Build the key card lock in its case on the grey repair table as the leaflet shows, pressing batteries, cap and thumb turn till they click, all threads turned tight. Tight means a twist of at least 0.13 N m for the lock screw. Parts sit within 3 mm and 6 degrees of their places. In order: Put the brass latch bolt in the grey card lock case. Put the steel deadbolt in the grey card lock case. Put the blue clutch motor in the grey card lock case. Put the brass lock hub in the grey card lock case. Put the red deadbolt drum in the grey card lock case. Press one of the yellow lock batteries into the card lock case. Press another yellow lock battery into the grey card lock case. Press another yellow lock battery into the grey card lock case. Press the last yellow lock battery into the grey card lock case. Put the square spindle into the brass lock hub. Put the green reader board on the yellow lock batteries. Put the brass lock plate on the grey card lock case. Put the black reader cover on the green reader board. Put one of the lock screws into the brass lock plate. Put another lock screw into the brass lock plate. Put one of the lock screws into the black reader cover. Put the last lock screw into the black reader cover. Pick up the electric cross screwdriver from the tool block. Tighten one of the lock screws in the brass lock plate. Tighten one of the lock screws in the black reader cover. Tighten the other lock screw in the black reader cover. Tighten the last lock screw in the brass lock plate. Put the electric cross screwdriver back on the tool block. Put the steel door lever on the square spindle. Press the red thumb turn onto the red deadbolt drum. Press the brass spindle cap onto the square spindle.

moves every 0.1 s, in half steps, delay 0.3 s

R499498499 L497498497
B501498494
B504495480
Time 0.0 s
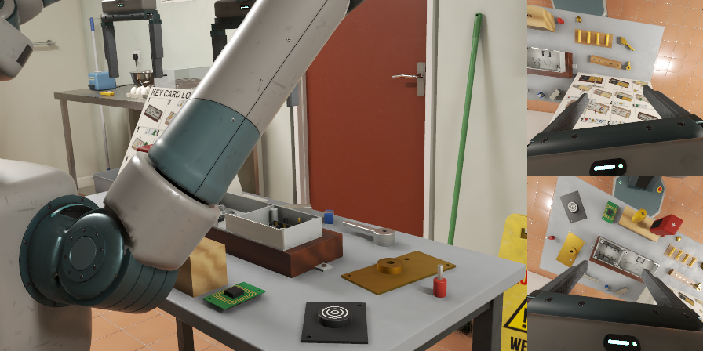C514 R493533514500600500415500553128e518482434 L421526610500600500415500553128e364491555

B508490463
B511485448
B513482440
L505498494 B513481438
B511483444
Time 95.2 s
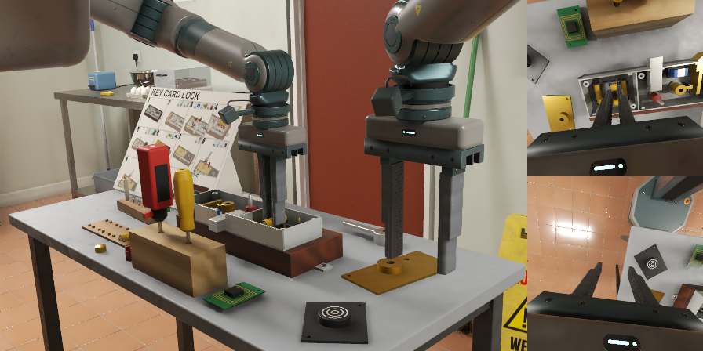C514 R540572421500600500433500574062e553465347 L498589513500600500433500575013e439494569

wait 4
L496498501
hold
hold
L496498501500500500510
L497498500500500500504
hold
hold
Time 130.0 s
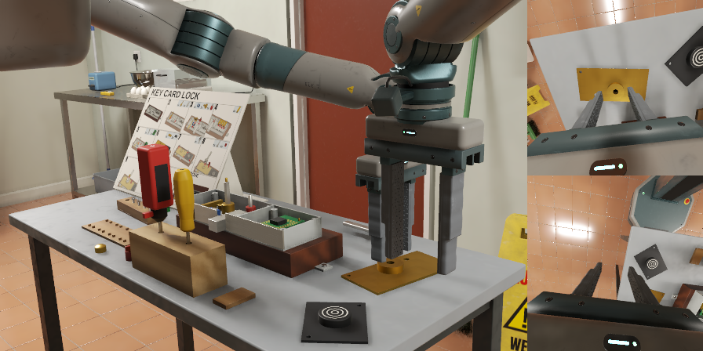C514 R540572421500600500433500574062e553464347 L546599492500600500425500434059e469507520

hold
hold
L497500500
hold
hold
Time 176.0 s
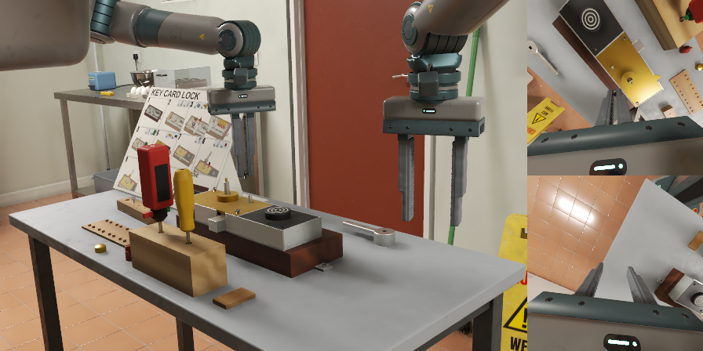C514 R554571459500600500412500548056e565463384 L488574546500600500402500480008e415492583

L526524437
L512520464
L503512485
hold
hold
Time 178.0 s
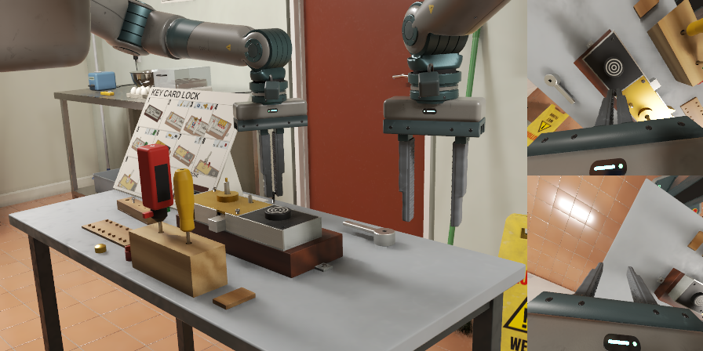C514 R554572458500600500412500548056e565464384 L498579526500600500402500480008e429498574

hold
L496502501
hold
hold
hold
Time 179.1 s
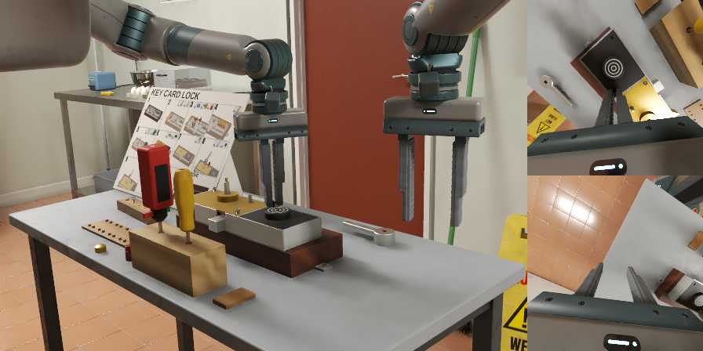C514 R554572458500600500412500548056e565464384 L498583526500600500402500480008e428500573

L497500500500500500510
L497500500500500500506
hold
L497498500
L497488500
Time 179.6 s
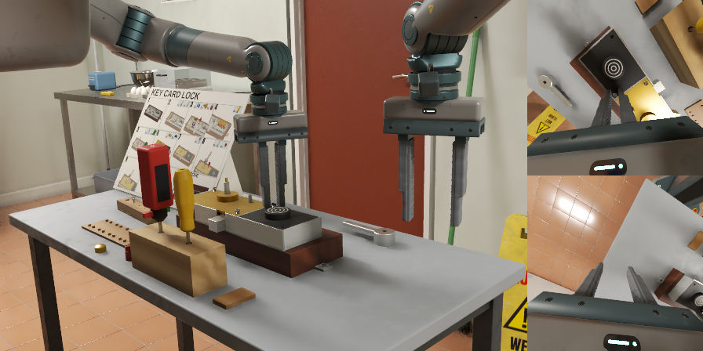C514 R554572458500600500412500548056e565464384 L498584526500600500402500480016e428501573

L497474500
L491454508
L478434518
L455428537
L428432557
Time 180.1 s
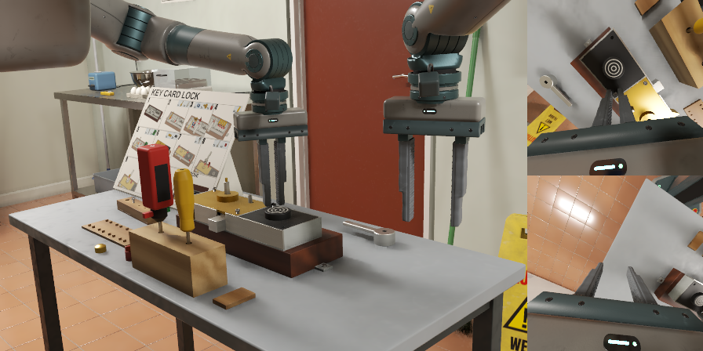C514 R554572458500600500412500548056e565464384 L498581526500600500402500480014e428499574

L404450579500500500509
L389466589
L386482594
L384492596
L384502596
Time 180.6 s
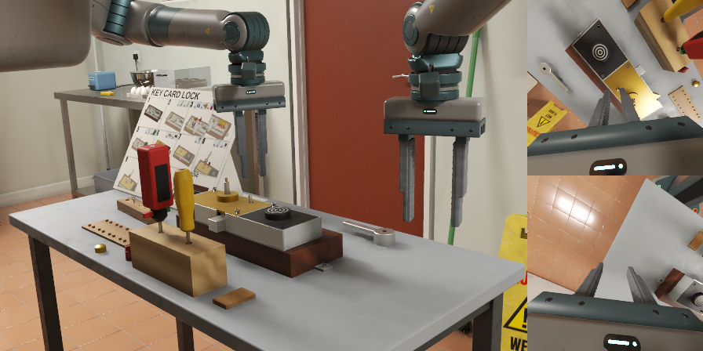C514 R554572458500600500412500548056e565464384 L484569538501600500402501480023e413491584

L384508596
L384512596
L384518596e367472511
L385522593
L385526593
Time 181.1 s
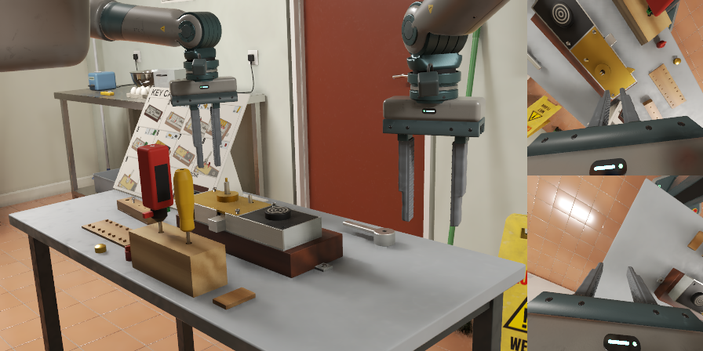C514 R554571459500600500412500548056e565464384 L461569558500600500402500480023e384487591

L385530593
L387534593
L389540592
L391546590
L397552585
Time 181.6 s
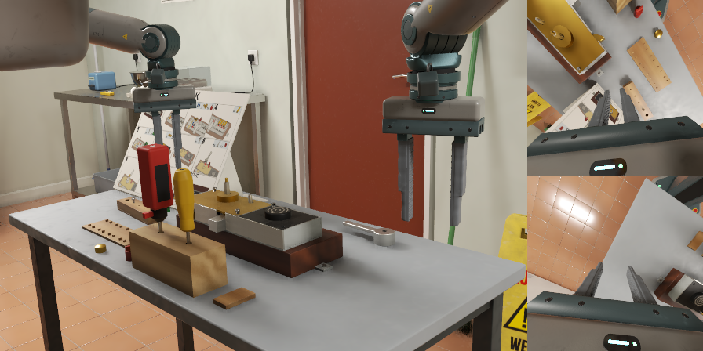C514 R554571459500600500412500548056e565464384 L439575577500600500402500480023e358482590

L407558576
L428558560
L452550539e488504495
L473536520
L488520507
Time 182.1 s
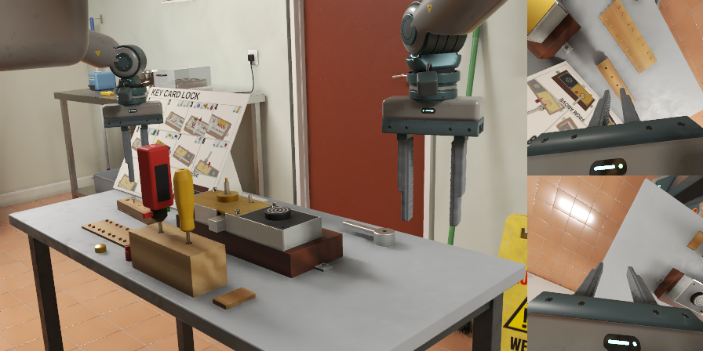C514 R554571459500600500412500548056e565464384 L418587594500600500402500480023e343480586

hold
hold
hold
hold
hold
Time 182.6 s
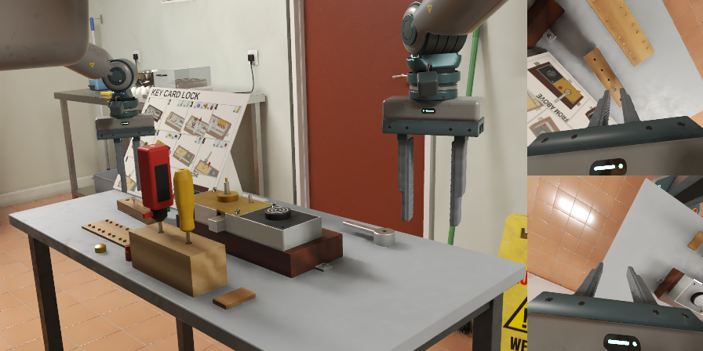C514 R554571459500600500412500548056e565464384 L416591596500600500402500480023e342480586

hold
L502496496
hold
hold
L500498497
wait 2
L499512498
L499526498
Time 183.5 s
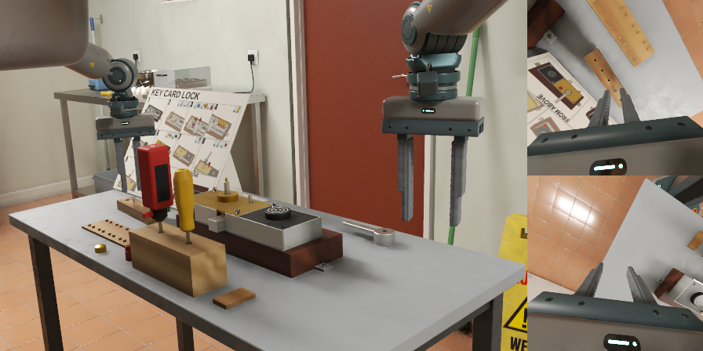C514 R554571459500600500412500548056e565464384 L416591596500600500402500480023e343480586

L499534498
L499532498
L499522498
hold
hold
hold
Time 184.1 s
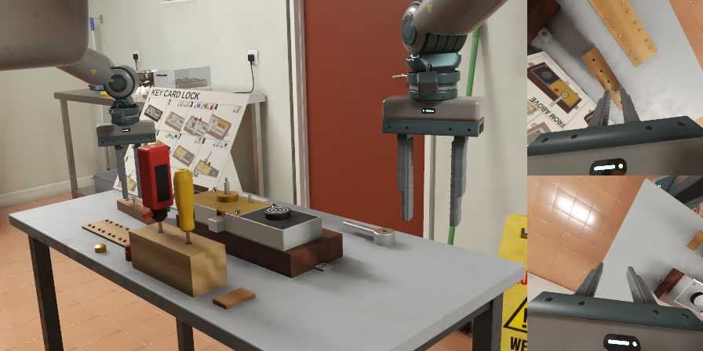C514 R554571459500600500412500548056e565464384 L416596596500600500402500480023e344483586

hold
L499498498500500500477
hold
hold
hold
L500488497
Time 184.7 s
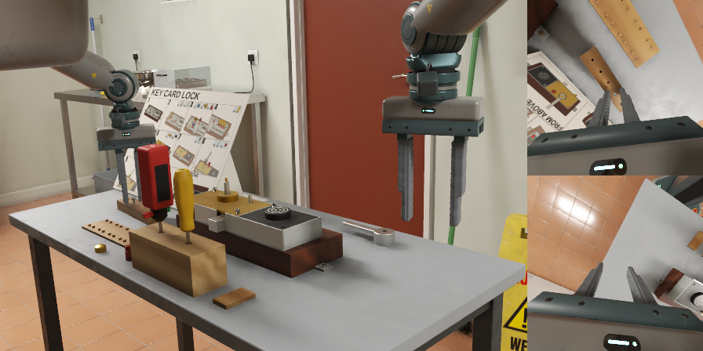C514 R554571459500600500412500548056e565464384 L416597596500600500402500480008e345483586

L500472497
L508456488
L521444472
L542442447
L561444423
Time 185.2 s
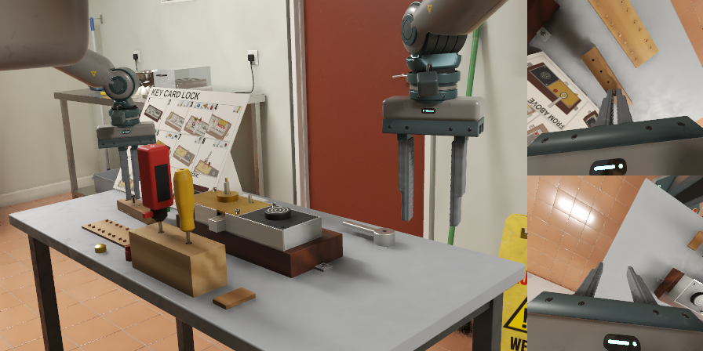C514 R554571459500600500412500548056e565464384 L417593595500600500402500480008e344482586

L579450407e558508517
L585456396e575514519
L588462393
L590464392
L590468392
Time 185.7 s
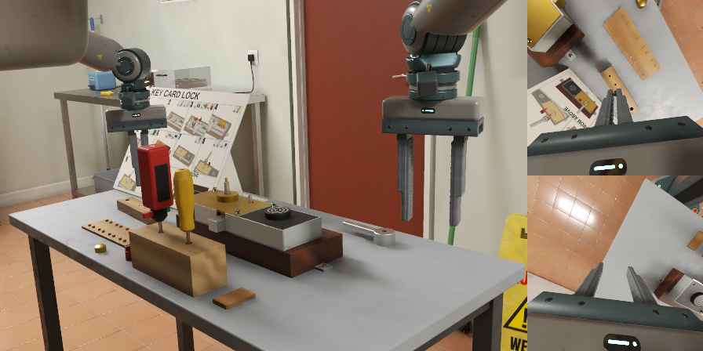C514 R554571459500600500412500548056e565464384 L428584582500600500402500480008e350482588

L590470392
L590474389
L590476389e627530496
L590478389e633526491
L590478389
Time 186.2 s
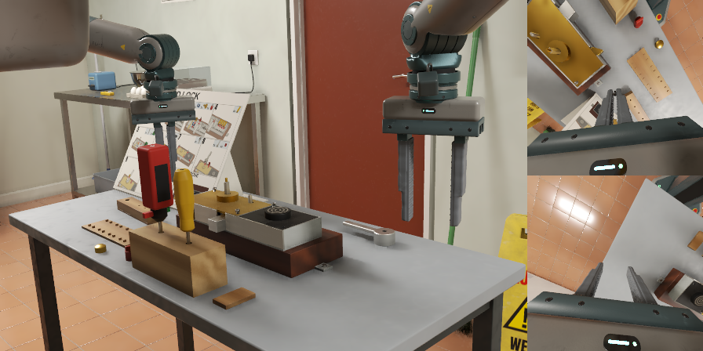C514 R554571459500600500412500548056e565464384 L447577560500600500402500480008e370488590

L590482389
L590482389
L590486389
L592486388
L592490388
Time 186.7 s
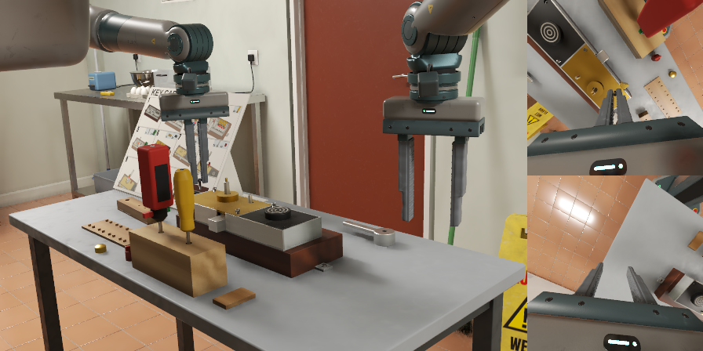C514 R554572459500600500412500548056e565464384 L466574538500600500402500480008e397494587

L590492389
L590498389
L590502389
L587510395
L579520404
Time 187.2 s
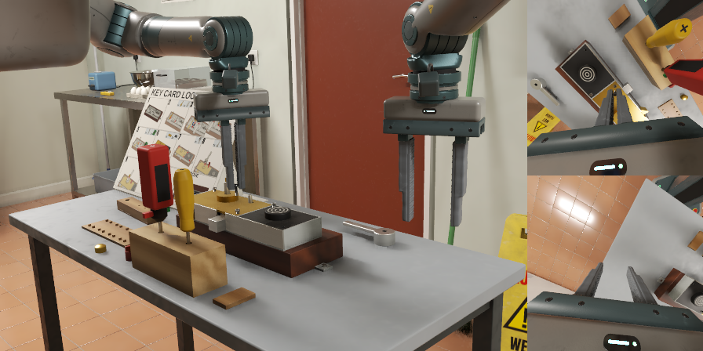C514 R554572458500600500412500548056e565464384 L485572516499600500402499480008e425499575

L561526423
L540530448
L520524471
L508516488
hold
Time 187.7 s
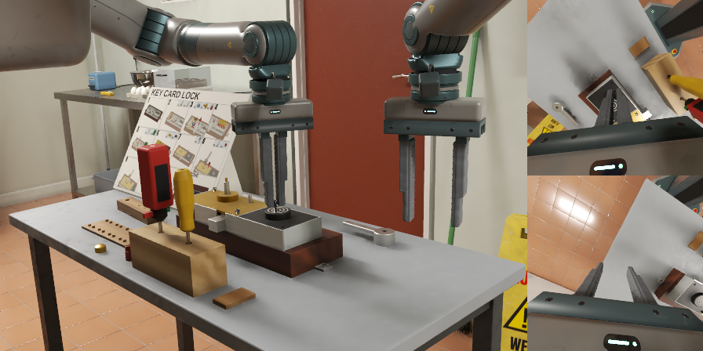C514 R554572458500600500412500548056e565464384 L501577497499600500402499480008e443504560

hold
hold
hold
hold
hold
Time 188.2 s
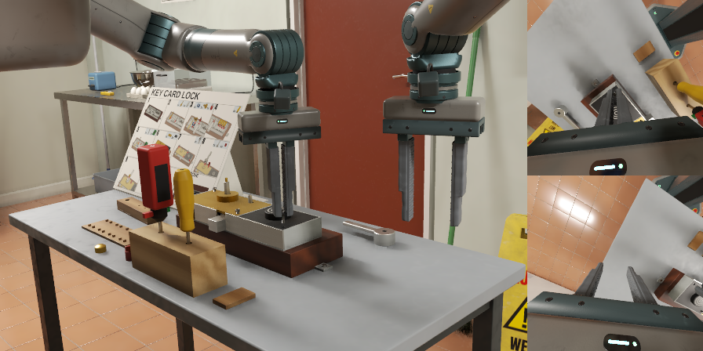C514 R554571458500600500412500548056e565464384 L501578496500600500402500480008e444505559

L494498502
hold
hold
hold
hold
L497506500
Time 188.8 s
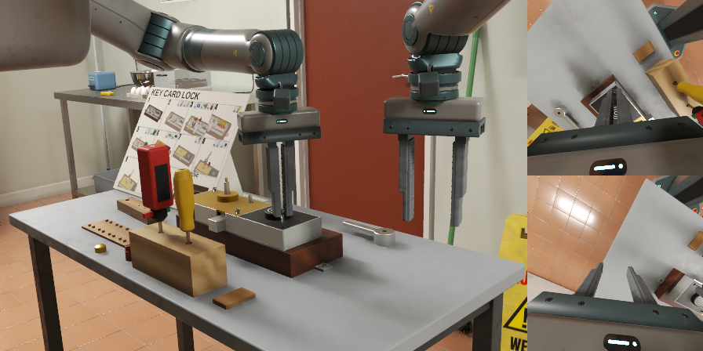C514 R554572458500600500412500548056e565464384 L501578497500600500402500480008e444505559

L496512501
L496518501
L496518501
hold
L497506500
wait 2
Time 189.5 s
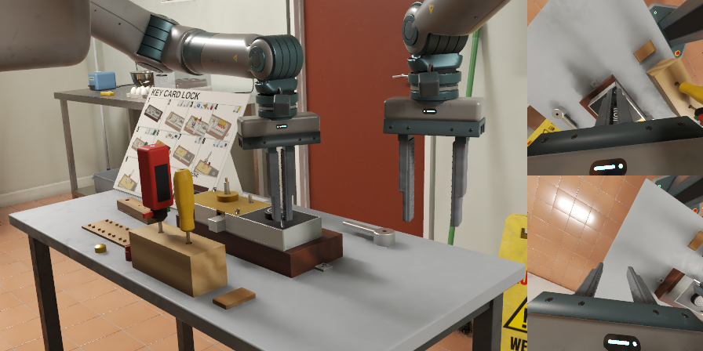C514 R554572458500600500412500548056e565464384 L501582497500600500402500480008e443507559

hold
L497506500
L497512500
L497512500
hold
hold
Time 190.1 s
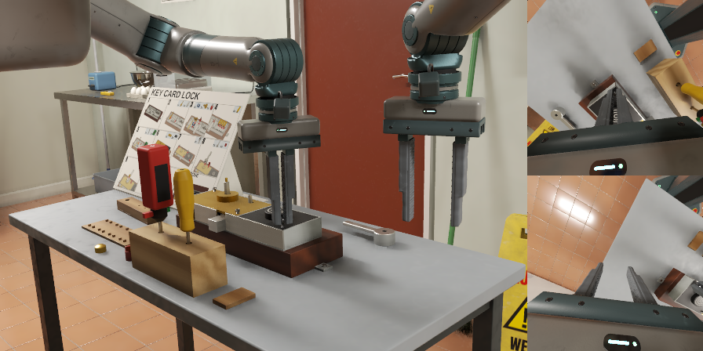C514 R554572458500600500412500548056e565464384 L501582497500600500402500480008e443507558

hold
L497500500500500500510
L497500500500500500506
hold
hold
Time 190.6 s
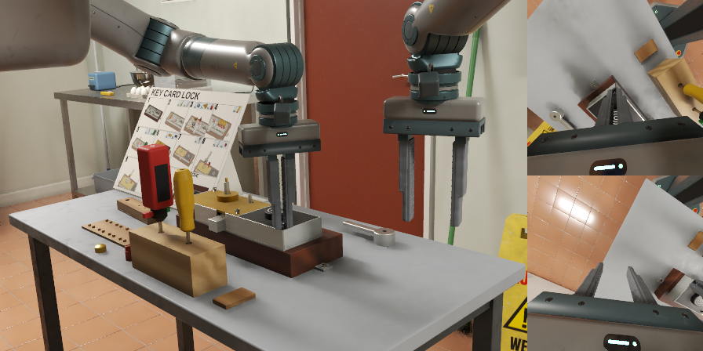C514 R554571458500600500412500548056e565464384 L501584497500600500402500480008e443508558

L497490500
L497474500
R491490502500502500500 L488456510
R481474508500506500500 L472446526
R457456517500518500500 L448444550
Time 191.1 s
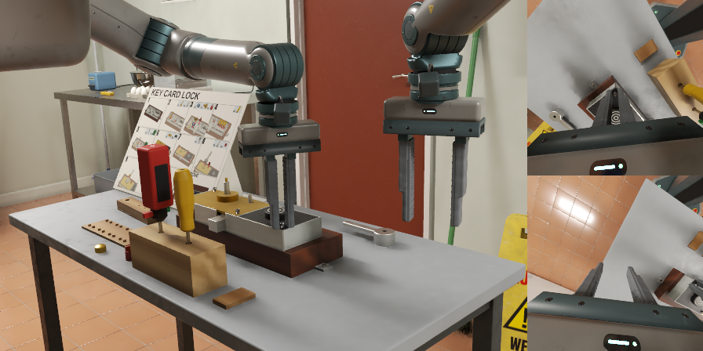C514 R554572458500600500412500548056e565464384 L501583497500600500402500480014e443507558

R426442533500532500500 L426448574
R399438544500546500500 L410454592500500500540
R383440553500556500500 L401464600
R376444553498564501500 L399470604
R373450553498570501500e502496600 L398474605
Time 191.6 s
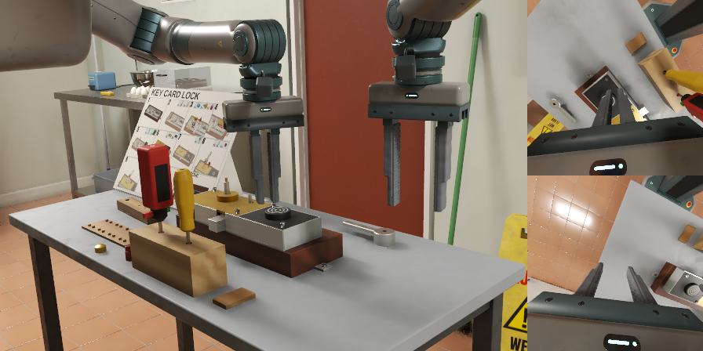C514 R542563464501600500423500563056e565461388 L489572509501600500402501480031e433501569

R371454554500574503500e498496608 L398478605
R371456554501576502500 L396482604
R370458556501576502500 L396484604
R368460554500578500500 L395486605
R367462556498578501500 L396488607e355452534
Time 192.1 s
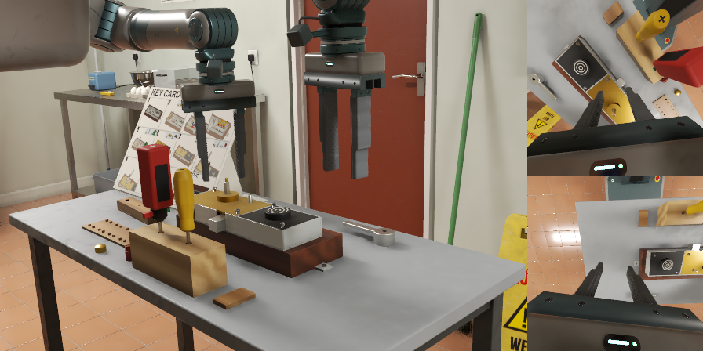C514 R517553475501600500462500592056e565460407 L469567530501600500402501480054e408494584

R367464556498580501500 L398490605
R367466555500580503500e453508640 L398494605
R368468554501578502500e444506640 L396496604
R368470554501576502500 L396500604
R368474554500574500500 L396504604
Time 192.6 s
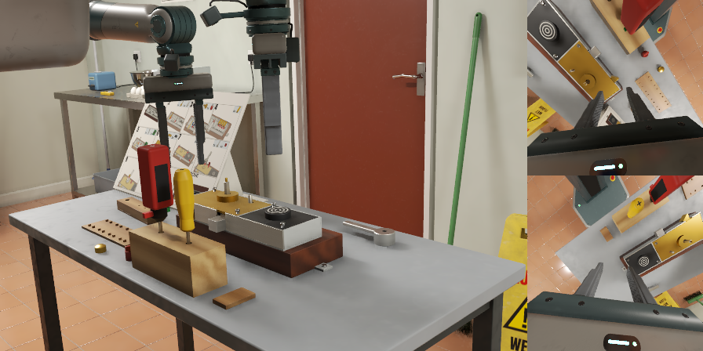C514 R494546486501600500510500599056e559462435 L451566550500600500402500480054e377485591

R367476555501570502500 L401510600
R368482554501566502500 L410518592
R373488553501558502500 L427524575
R382496548500546500500 L450528552
R403506539500532500500 L470524527
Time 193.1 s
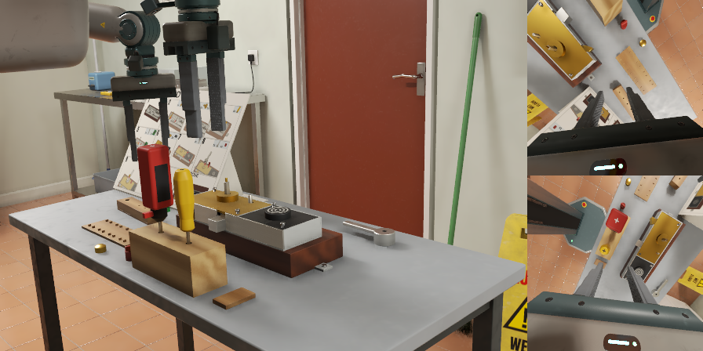C514 R467541498500600500558500582056e544464463 L430567571500600500402500480054e350478589

R431516526501518502500
R461516512
R483512504
L500498497
hold
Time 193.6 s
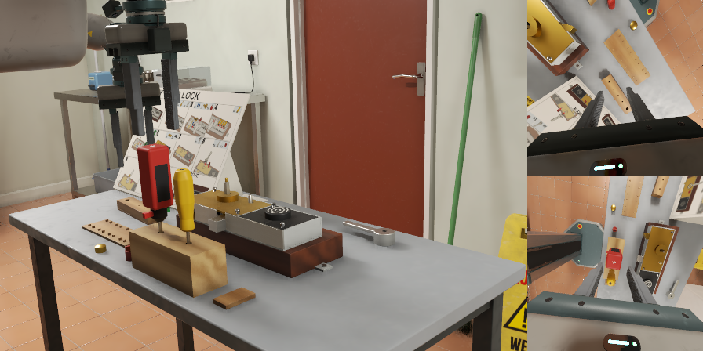C514 R448543506500600499574500567056e529468479 L424572578500600500402500480054e344477587

hold
hold
hold
hold
R501498494 L503496495
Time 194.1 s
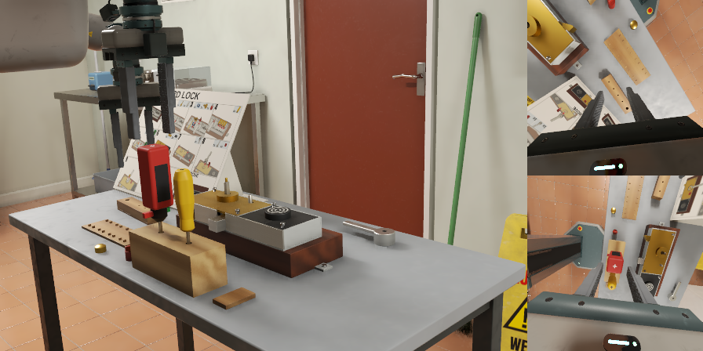C514 R448544506500600500575500567056e528469479 L424572578500600500402500480054e344477587

L505496493
hold
hold
hold
R500516497
R499534496
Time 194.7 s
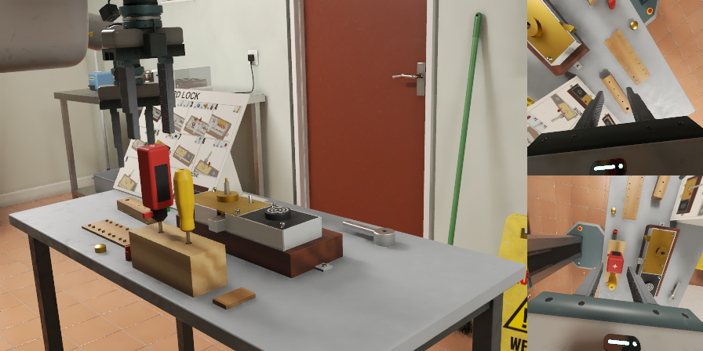C514 R448544506500600500574500567056e528469479 L424572578500600500402500480054e344478587

R499552496e496530498
R497562497
R499566498
R500568497
R500560497
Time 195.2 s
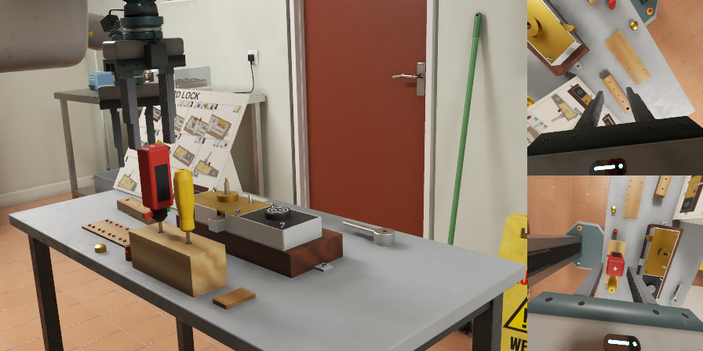C514 R448550506500600500574500567056e528473479 L424572578500600500402500480054e344477587

R500550497
R500532497 L499498496
hold
hold
hold
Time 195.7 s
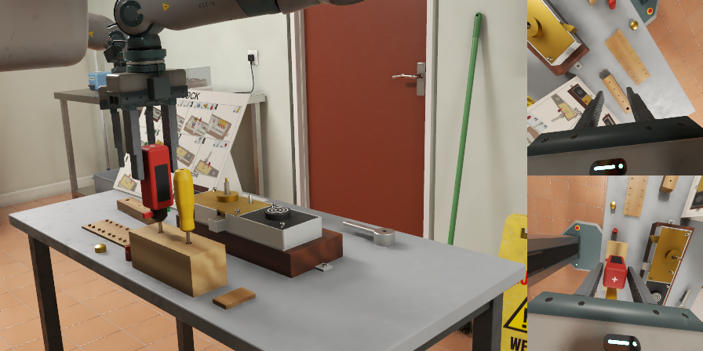C514 R448562506500600500574500567056e527481478 L424572578500600500402500480054e344477587

hold
R500498497500500500474
hold
hold
hold
R499488496
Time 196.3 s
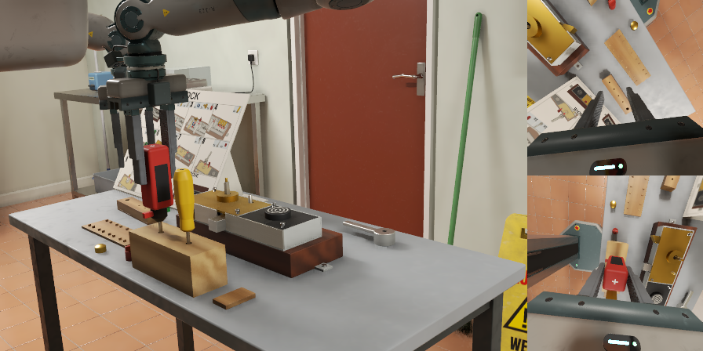C514 R448563506500600500574500567042e527481478 L424572578500600500402500480054e344477587

R499474496
R499452496
R499430496
R499416496
R500406497
R505410509
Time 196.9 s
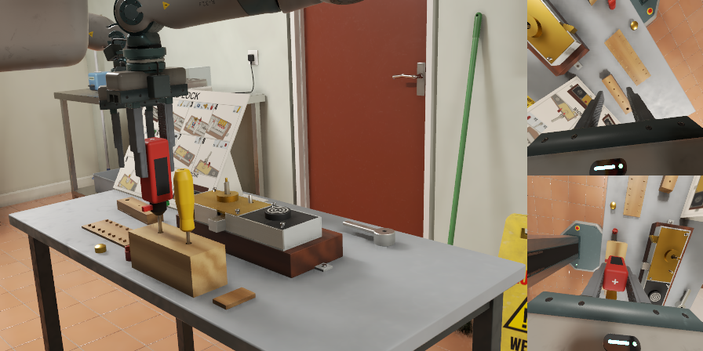C514 R448557506500600500574500567042e527478478 L424572578500600500402500480054e344477587

R513418531
R523432562
R534444591
R543456615
R548466627
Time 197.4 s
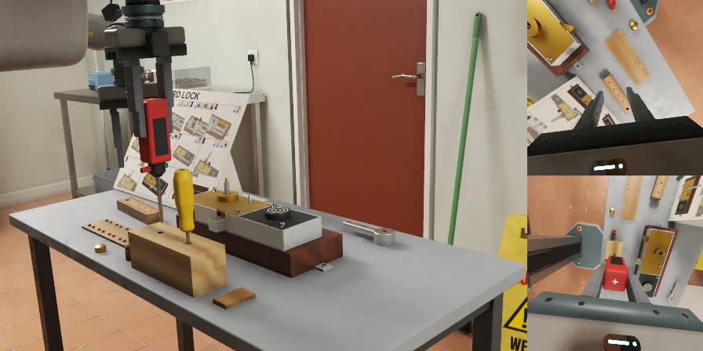C514 R450540512500600499574500567042e528467479 L424572578500600500402500480054e344477587

R550474633
R551482634
R551492634
R550500633
R547512620
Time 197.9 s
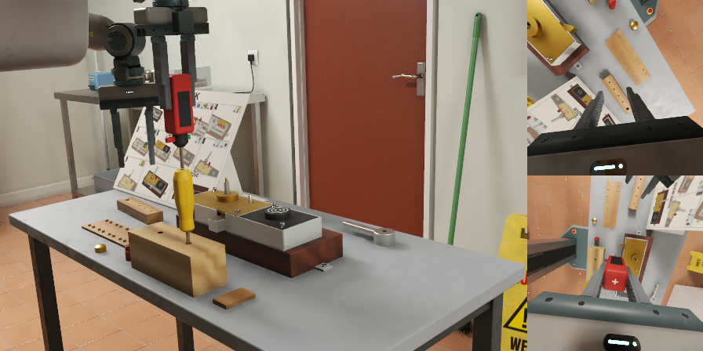C514 R458535535500600499575501567042e525462482 L424572578500600500402500480054e344477587

R538524596
R526532566
R515530534
R507520512
R503510500
